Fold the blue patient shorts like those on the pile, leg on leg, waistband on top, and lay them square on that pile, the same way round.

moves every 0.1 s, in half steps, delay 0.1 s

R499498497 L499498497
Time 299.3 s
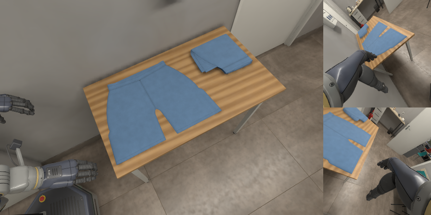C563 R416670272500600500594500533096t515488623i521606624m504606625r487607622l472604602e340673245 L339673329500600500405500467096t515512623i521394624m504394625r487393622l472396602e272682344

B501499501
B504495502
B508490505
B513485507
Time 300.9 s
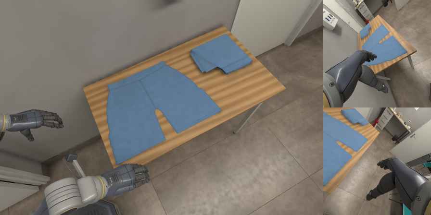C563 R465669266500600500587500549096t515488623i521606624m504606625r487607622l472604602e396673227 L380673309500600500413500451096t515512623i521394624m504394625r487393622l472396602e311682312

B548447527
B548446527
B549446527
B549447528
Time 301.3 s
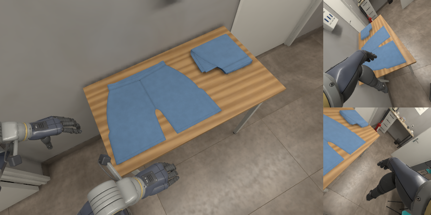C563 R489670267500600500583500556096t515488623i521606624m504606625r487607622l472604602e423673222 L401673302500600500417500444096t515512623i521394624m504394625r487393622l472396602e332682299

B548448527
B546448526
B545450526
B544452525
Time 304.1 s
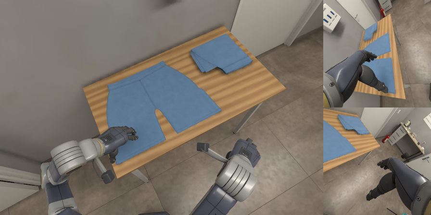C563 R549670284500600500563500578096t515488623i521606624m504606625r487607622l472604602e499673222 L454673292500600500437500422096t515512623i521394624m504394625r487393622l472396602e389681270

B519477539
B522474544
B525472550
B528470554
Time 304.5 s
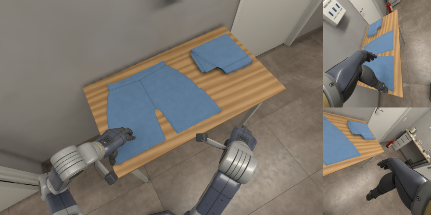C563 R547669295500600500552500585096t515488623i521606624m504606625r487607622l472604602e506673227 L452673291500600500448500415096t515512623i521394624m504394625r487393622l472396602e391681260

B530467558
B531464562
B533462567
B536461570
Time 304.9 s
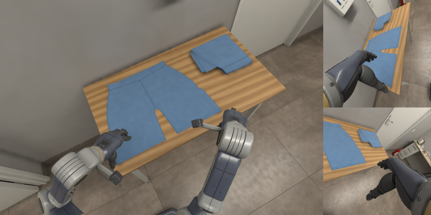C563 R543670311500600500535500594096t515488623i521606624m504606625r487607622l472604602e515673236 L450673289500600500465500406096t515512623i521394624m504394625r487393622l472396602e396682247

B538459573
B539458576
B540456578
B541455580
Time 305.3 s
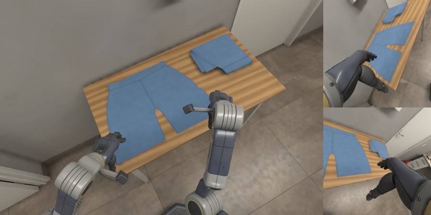C563 R533670329500600500513500599096t515488623i521606624m504606625r487607622l472604602e524673250 L448673286500600500487500401096t515512623i521394624m504394625r487393622l472396602e405682233

B542454582
B543454584
B544453584
B544453585
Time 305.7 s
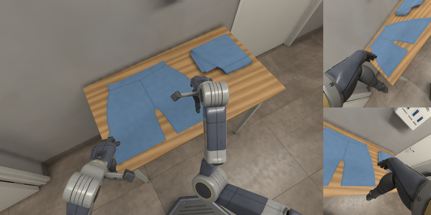C563 R519669345500600500487500599096t515488623i521606624m504606625r487607622l472604602e529673266 L447673282500600500513500401096t515512623i521394624m504394625r487393622l472396602e419682220

B544453585
B544453584
B543454583
B543454582
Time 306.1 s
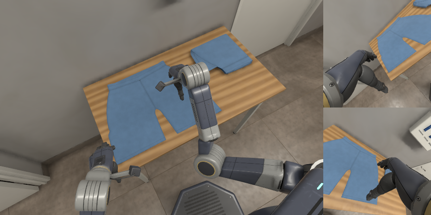C563 R500670358500600500462500593096t515488623i521606624m504606625r487607622l472604602e530673284 L447673278500600500538500407096t515512623i521394624m504394625r487393622l472396602e435682210

B542455581
B541456579
B539457577
B538458574
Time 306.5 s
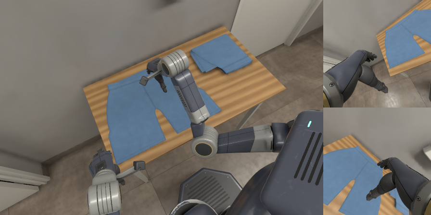C563 R479670365500600500441500581096t515488623i521606624m504606625r487607622l472604602e527673300 L447673275500600500559500419096t515512623i521394624m504394625r487393622l472396602e453682206

B536460571
B534463567
B532465563
B530466560
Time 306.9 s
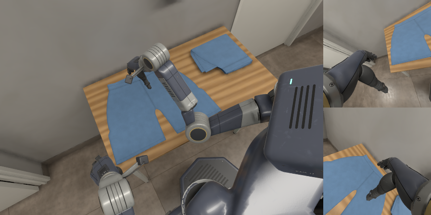C563 R461670366500600500426500567096t515488623i521606624m504606625r487607622l472604602e521673313 L449673272500600500574500433096t515512623i521394624m504394625r487393622l472396602e468682206

B528468556
B525471551
B523474545
B520477540
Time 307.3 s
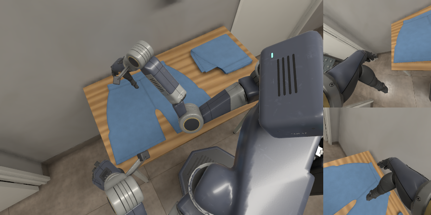C563 R448670365500600500416500554096t515488623i521606624m504606625r487607622l472604602e515673322 L450673270500600500584500446096t515512623i521394624m504394625r487393622l472396602e479682207

B517480535
B515482530
B512485525
B509489519
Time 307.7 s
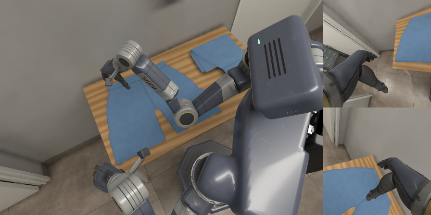C563 R439670363500600500411500546096t515488623i521606624m504606625r487607622l472604602e511673327 L451673269500600500589500454096t515512623i521394624m504394625r487393622l472396602e486682209

B506493513
B503496507
hold
hold
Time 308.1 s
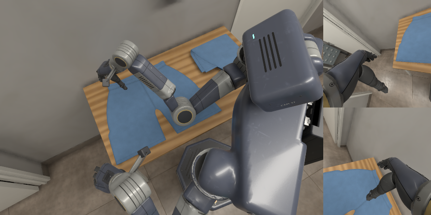C563 R437670362500600500410500544096t515488623i521606624m504606625r487607622l472604602e510673328 L451673268500600500590500456096t515512623i521394624m504394625r487393622l472396602e488682210

hold
hold
hold
hold
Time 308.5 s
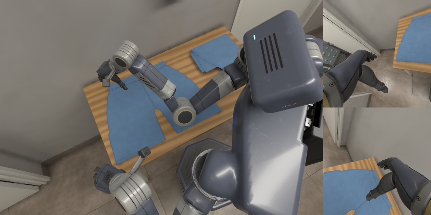C563 R437670363500600500410500544096t515488623i521606624m504606625r487607622l472604602e509673328 L451673268500600500590500456096t515512623i521394624m504394625r487393622l472396602e488682210

R503496504502498501500
R501494512504496502500
R500490522505494503500e493506523
R498486530507492504500e489510535
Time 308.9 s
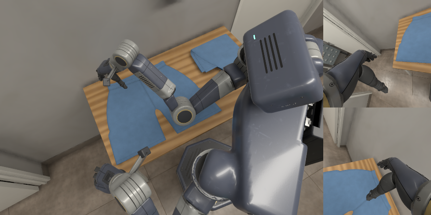C563 R437668365499600503409498541096t515488623i521606624m504606625r487607622l472604602e509673330 L451673268500600500590500456096t515512623i521394624m504394625r487393622l472396602e488682210

R498486539509490505500e489510539
R497484546512486506500e489514546
R498480551517484507500e489516555
R500480556520480506500e489516564
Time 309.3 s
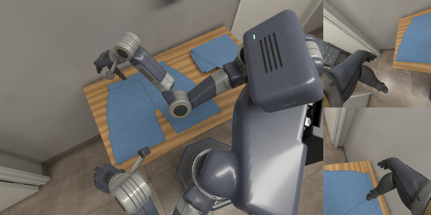C563 R435665375494599512406491531096t515488623i521606624m504606625r487607622l472604602e506676340 L451673268500600500590500456096t515512623i521394624m504394625r487393622l472396602e488682210

R502482562522478505500e492516572
R504486565526476502500e497518580
R508490567528472499500e503520585
R511496566530470498500e509520590
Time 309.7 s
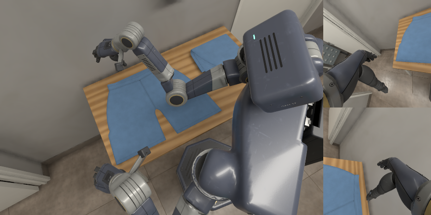C563 R435662389489595530402486511096t515488623i521606624m504606625r487607622l472604602e505680357 L451673268500600500590500456096t515512623i521394624m504394625r487393622l472396602e488682210

R515502566531468496500e516522594
R521510565531466492500e525522596
R524520562532464487500e533520596
R526530559531462484500e543520595
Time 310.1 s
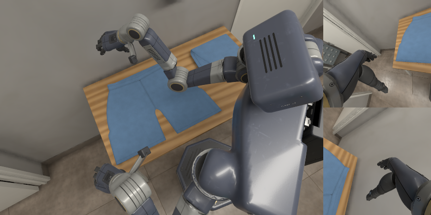C563 R438664404485586549402493482096t515488623i521606624m504606625r487607622l472604602e510685378 L451673268500600500590500456096t515512623i521394624m504394625r487393622l472396602e488682210

R528538555526464484500e551518592
R530546551520466483500e558516589
R531552548513470484500e564512585
R535558545505474487500e570510579
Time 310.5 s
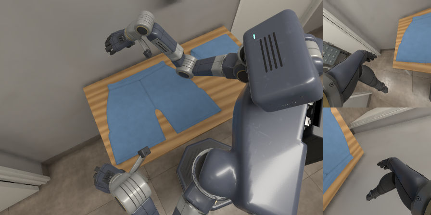C563 R444674416481579558410510458096t515488623i521606624m504606625r487607622l472604602e523688398 L451673268500600500590500456096t515512623i521394624m504394625r487393622l472396602e488682210

R539564543495480488500e575506573
R543570538489488487500e577502565
R547572536483492489500e579500557
R553572532479496489500e581500549
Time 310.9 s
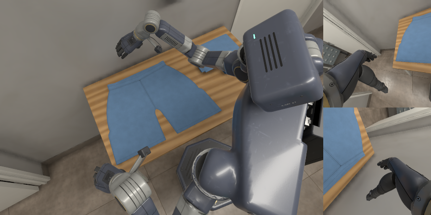C563 R453689424483584551417515447096t515488623i521606624m504606625r487607622l472604602e540689412 L451673268500600500590500456096t515512623i521394624m504394625r487393622l472396602e488682210

R560572529474500489500e580498541
R562572523472502488500e579498534
R562570519472504490500e577498526
R562564514472506492500e573498520
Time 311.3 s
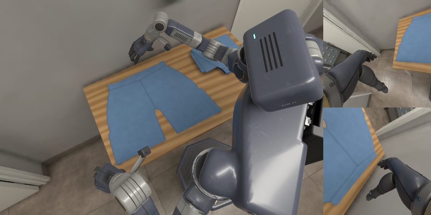C563 R466705429491594534417512445096t515488623i521606624m504606625r487607622l472604602e558689420 L451673268500600500590500456096t515512623i521394624m504394625r487393622l472396602e488682210

R562556510472508492500e568498513
R558550505472508492500e561498509
R553544503475508496500e554496505
R548538503478510495500e548498503
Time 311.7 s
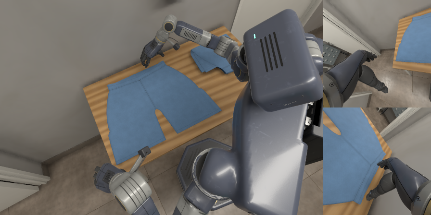C563 R479717430497599515414505449096t515488623i521606624m504606625r487607622l472604602e572689422 L451673268500600500590500456096t515512623i521394624m504394625r487393622l472396602e488682210

R542530502479510496500e540498501
R534524500483508498500e531498500
R526516498488506498500e523498499
R519510498492504498500e514498498
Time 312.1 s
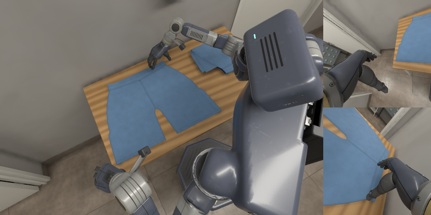C563 R486723429500600502411501454096t515488623i521606624m504606625r487607622l472604602e580689422 L451673268500600500590500456096t515512623i521394624m504394625r487393622l472396602e488682210

R510506498e507498499
R504502500
R503498499500500500500
hold
hold
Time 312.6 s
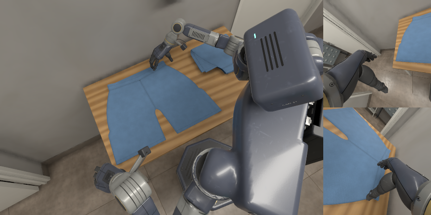C563 R488724429500600500411500455096t515488623i521606624m504606625r487607622l472604602e581688422 L451673268500600500590500456096t515512623i521394624m504394625r487393622l472396602e488682210

hold
hold
hold
R502498496
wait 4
L503502499
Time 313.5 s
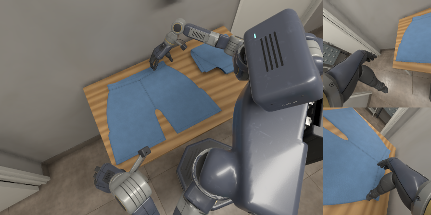C563 R488724429500600500411500455096t515488623i521606624m504606625r487607622l472604602e581688422 L451673268500600500590500456096t515512623i521394624m504394625r487393622l472396602e488682210

L503508499499500497500
L505514498501500494500
L505520498500502491500
L507528499498502490500e513510498
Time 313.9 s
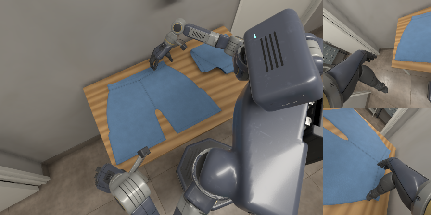C563 R488724429500600500411500455096t515488623i521606624m504606625r487607622l472604602e581688422 L452676268505600500590496456096t515512623i521394624m504394625r487393622l472396602e489683210

L509534500499502488500e516512495
L512538502500504487500e519518498
L514544503501504485500e521520499
L516548504502504483500e524522501
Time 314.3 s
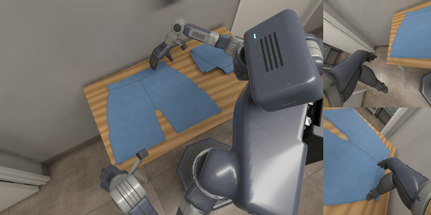C563 R488724429500600500411500455096t515488623i521606624m504606625r487607622l472604602e581689422 L454685269515599499588487454096t515512623i521394624m504394625r487393622l472396602e494687210

L520554506502504479500e526524502
L525558508502506479500e529524504
L530562511505506478500e533528506
L535564516506508476500e532530508
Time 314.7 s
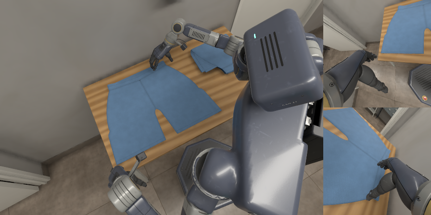C563 R488724429500600500411500455096t515488623i521606624m504606625r487607622l472604602e581689422 L460697271531595501582474450096t515512623i521394624m504394625r487393622l472396602e500693210

L542566519507510474500e534530509
L546566524508510472500e536530512
L551564531509510473500e539532516
L558564537511512474500e540532518
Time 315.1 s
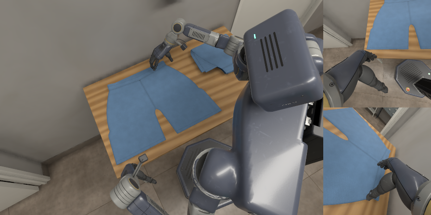C563 R488724429500600500411500455096t515488623i521606624m504606625r487607622l472604602e581688422 L471712277550586503571461442096t515512623i521394624m504394625r487393622l472396602e509700213

L563560544514512473500e541534521
L569556549517514473500e538534527
L574550557518516473500e539534529
L580542564520516474500e539532534
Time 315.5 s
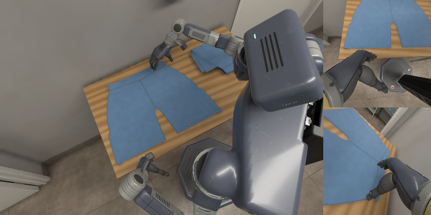C563 R488724429500600500411500455096t515488623i521606624m504606625r487607622l472604602e581689422 L486724288568573506555455430096t515512623i521394624m504394625r487393622l472396602e518707219

L580534571522516475500e536532539
L582524576524518476500e533530544
L586514583527520478500e531530548
L586502585529520479500e530528551
